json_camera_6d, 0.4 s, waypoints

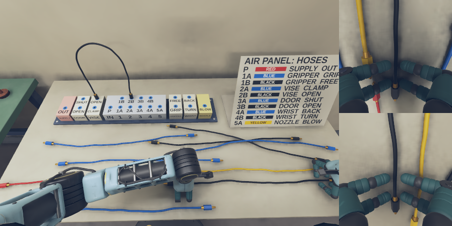R 560 253 619, 0 59 81, -2 -81 59, 15, tips 19 -15 109, 19 15 108, -19 16 109, -19 -16 109. L 44 262 613, 0 58 81, 2 81 -58, 12, tips 19 14 109, 19 -14 109, -19 -14 109, -19 15 109. Base. Head 0 54. Camera 643, 0 -58 -81
{"right": {"position": [0.560, 0.253, 0.619], "rotation": [-1.000, 0.015, -0.006, -0.016, -0.811, 0.585], "gripper": 0.015, "thumb": [0.019, -0.015, 0.109], "index": [0.019, 0.015, 0.108], "middle": [-0.019, 0.016, 0.109], "ring": [-0.019, -0.016, 0.109]}, "left": {"position": [0.044, 0.262, 0.613], "rotation": [1.000, -0.021, 0.011, 0.023, 0.813, -0.582], "gripper": 0.012, "thumb": [0.019, 0.014, 0.109], "index": [0.019, -0.014, 0.109], "middle": [-0.019, -0.014, 0.109], "ring": [-0.019, 0.015, 0.109]}, "base": [0.000, 0.000, 0.000], "head": [0.001, 0.949]}

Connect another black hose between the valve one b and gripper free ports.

{"right": {"position": [0.560, 0.255, 0.621], "rotation": [-1.000, 0.016, -0.006, -0.016, -0.810, 0.586], "gripper": 0.007, "thumb": [0.019, -0.011, 0.109], "index": [0.019, 0.011, 0.109], "middle": [-0.019, 0.012, 0.109], "ring": [-0.019, -0.011, 0.109]}, "left": {"position": [0.044, 0.263, 0.615], "rotation": [1.000, -0.021, 0.011, 0.023, 0.813, -0.581], "gripper": 0.002, "thumb": [0.019, 0.009, 0.110], "index": [0.019, -0.009, 0.110], "middle": [-0.019, -0.010, 0.110], "ring": [-0.019, 0.010, 0.110]}, "base": [0.000, 0.000, 0.000], "head": [0.000, 0.949]}
